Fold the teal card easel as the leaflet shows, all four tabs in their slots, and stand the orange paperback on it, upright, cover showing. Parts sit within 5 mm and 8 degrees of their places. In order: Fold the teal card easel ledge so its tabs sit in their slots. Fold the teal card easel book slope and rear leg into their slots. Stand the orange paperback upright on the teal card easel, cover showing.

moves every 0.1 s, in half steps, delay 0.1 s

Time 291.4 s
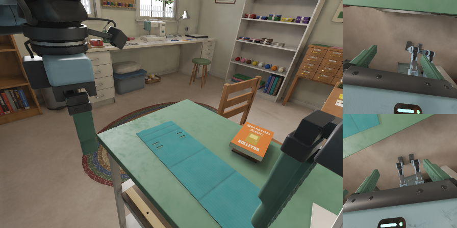C531 R525535255500600499558500418110e557504190 L461547308500600499557499418110e387511320

hold
B500501500
B501503500
B501507501
B502511501
B503514501
B503517502
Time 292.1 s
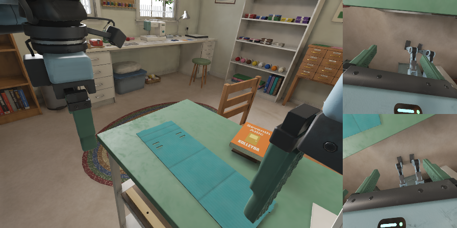C531 R524535257500600500558500418110e556504192 L460547311500600500557500418110e385511322

B504520502
B504523502
B505526503
B505528503
B506531503
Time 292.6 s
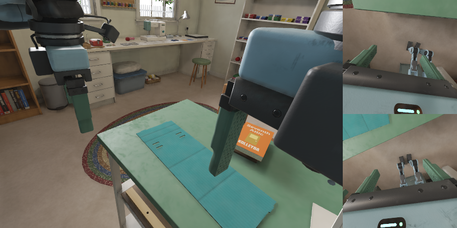C531 R519535269500600500558500419110e551504204 L454547322500600500558500419110e379511332

B506533503
B506535504
B506536504
B507537504
B507538503
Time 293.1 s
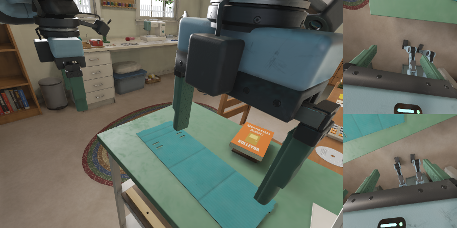C531 R509535287500600499560500420110e543504222 L444547339500600500559499419110e369511348

B507538503
B507538504
B507538504
B507538504
B507538504
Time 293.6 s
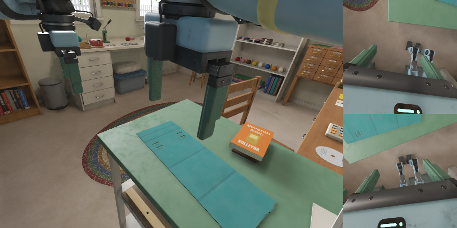C531 R499535307500600499561500421110e533504243 L433547358500600500560499420110e358511367

B507537504
B507535504
B506533503
B506532503
B505530503
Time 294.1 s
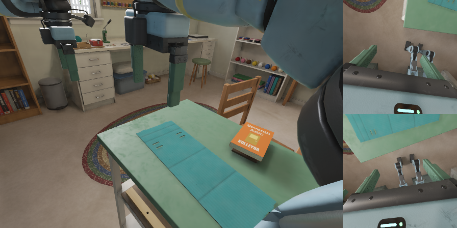C531 R489535326500600499562500421110e524504263 L422547376500600499561499421110e347511384

B505527503
B505524502
B504521502
B503519502
B503516502
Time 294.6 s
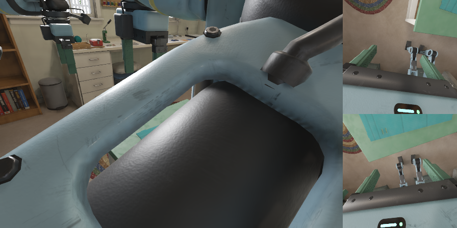C531 R481535340500600499563500422110e517504277 L414547390500600499562499422110e339511396

B502512501
B502508501
B501505500
hold
hold
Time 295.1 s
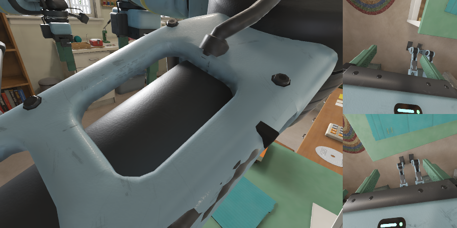C531 R478535346500600499563500422110e514504283 L411547395500600499562499422110e335511401

hold
hold
hold
hold
hold
hold
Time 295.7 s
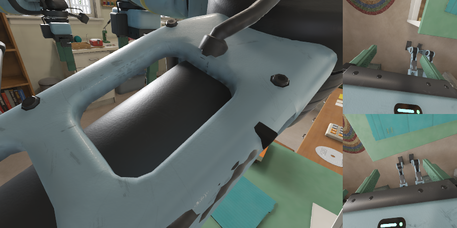C531 R478535345500600499563500422110e514504282 L411547395500600500562499422110e335511401

hold
Le496482490
Le492470484
Le492468482
Le494466482
Le494466480
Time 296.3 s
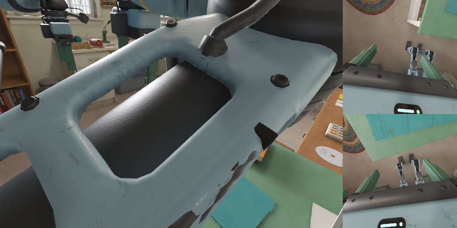C531 R478535345500600499563500422110e514504282 L411547395500600499563499422110e334506398

Le496460476
Le496456472
Le498452468
Le502450466
R502502500500500500460 L496500500500500500460e500456466
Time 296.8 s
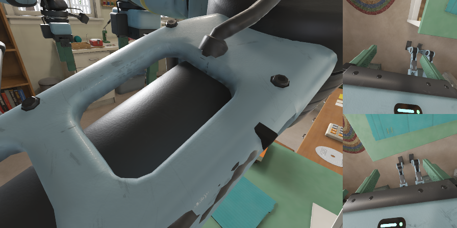C531 R478535345500600499563500422110e514504282 L410547395500600500563500422110e333494391

R512514506504500502460e508500490 L466500510500500500460e470498474
R522530512508500506460e518504480 L432500522500500500460e438548484
R526536514508500508460e524514480 L416504529500500500460e428558479
R530538516508500508460 L412508531500500500460e434534456
R532542516510500506460 L416512535500500502468e444516446
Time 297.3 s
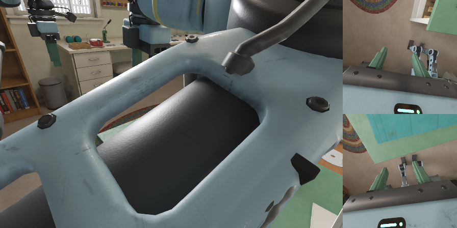C531 R483541348495600504563506422054e518506279 L396548400501600499563499422054e322497384

R536548516512500508460 L420530549e456516456
R540552518512500510467 L442550558
R540556520512500510500 L510562550
R538556518512500508500 L570564534
R530542514508500506500 L576548515
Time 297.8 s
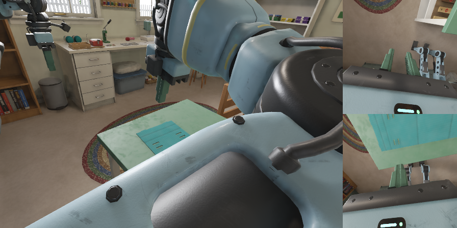C531 R492555352487598515562520424000e525517274 L387559412501600499563499422030e314503380

R518526510506500506500e510534492 L556530506502500502500
R510518506506502504500 L542520502
R510520504504502504500 L542520502
R514520506504500504500 L542520504e532510530
R518524508506500504500 L546522504e538458516
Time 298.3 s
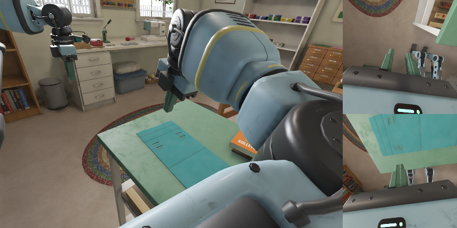C531 R497563354483596520560527425000e528525271 L402567414499600500563500422030e326516396

R516528508506500504500 L554522502e552426510
R516530506506500504500 L560524500e564432512
R518530508506500504500 L562524502502500498500e566448514
R522536512508500506500 L574530501
R524548514510500508500 L592538501
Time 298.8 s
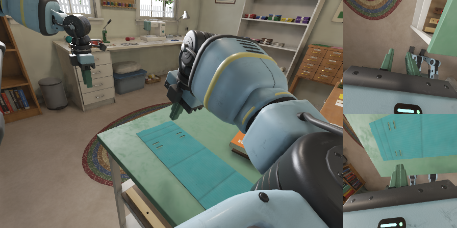C531 R502570357479594526559534427000e530531269 L417574414499600501563501422030e341501400

R528556514512500510500 L608546499
R530560514512500510500 L616548499
R528562514512500510500 L618552497e632510517
R524564512514500510500 L618556497502500500500e616548523
R520562512514502508500 L612558499e600574525
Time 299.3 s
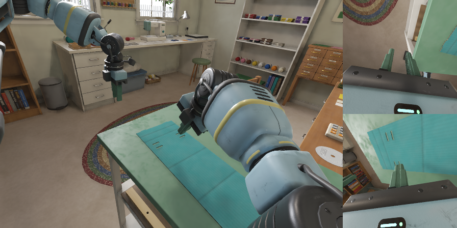C531 R509586360470588536555547431000e531543265 L447587413499600500562501422030e376496406

R516560510512502508500 L602560501e588584519
R510552506510500508500 L586556503e570574510
R504544502508500506500 L562548504e550566506
R502526502506500504500 L538532504e526548504
R500512502 L514516504e510522502
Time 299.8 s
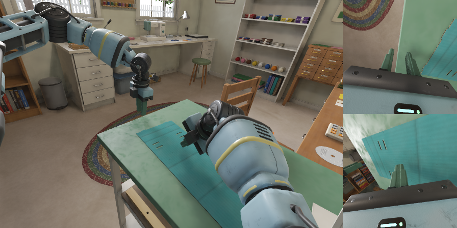C531 R512600362465582545551557436000e530555261 L470602412498600500562501422030e398516410

Le498508502
L500498502
hold
R498506500
R494522500
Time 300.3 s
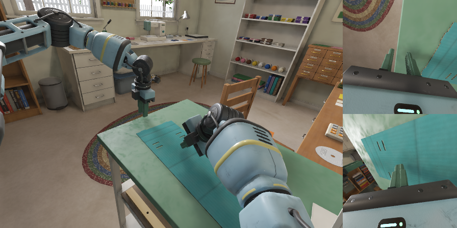C531 R512601362464582545551558436000e530556261 L471603413499600501562501422030e400520410

R492532502
R494530502
R492522510
R478516528
R466516544
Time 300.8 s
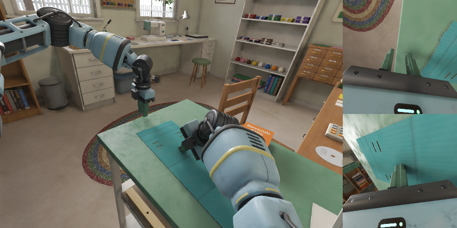C531 R510606364464581546551558436000e529559262 L471603412499600501562501422030e400520410

R460516552
R466508542
R478490524
R492480506
R500482502
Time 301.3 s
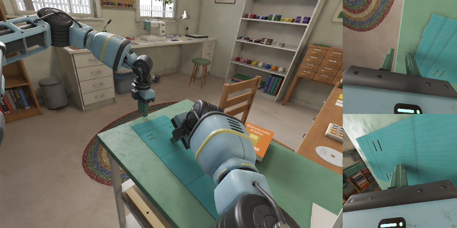C531 R503605373464582545551557436000e525558272 L471603413499600501563501422030e399520410

hold
hold
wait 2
L496498504
L492492512502498500500
L486486522504496500500
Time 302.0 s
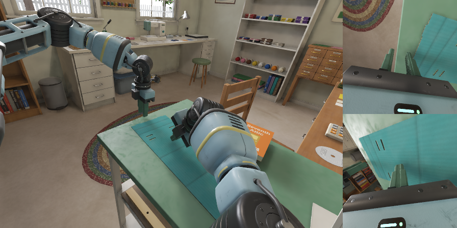C531 R503603373464582545551558436000e525557272 L471603413499600501562501422030e399520410

L478480532504496498500
L472474540504496498500e468476502
L464468546506496498500
L458462552506494498500
L448460556506492498500
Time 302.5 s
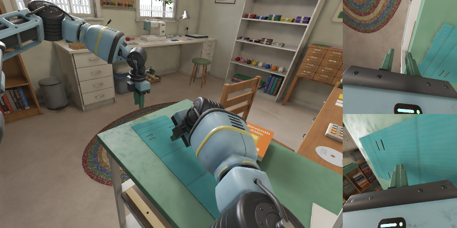C531 R503603373464582545551558436000e525557272 L465597422501600505565503424030e392515411

L442456558506492498500e444476500
L434454558506492498500e440472496
L428454557506490496500e432474494
L422456555504490496500e428484495
L418460549502490496500e424488491
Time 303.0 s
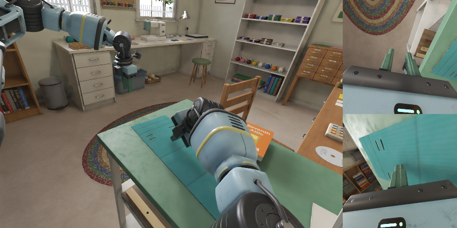C531 R503603373464582545551558436000e525557272 L448585439503599511571505430030e375509411

L412466543502488496500e420496489
L412468537500488494500e420502487
L414476529498490494500e422510485
L416484521498490494500e426514483
L420492513496490496500e430524482
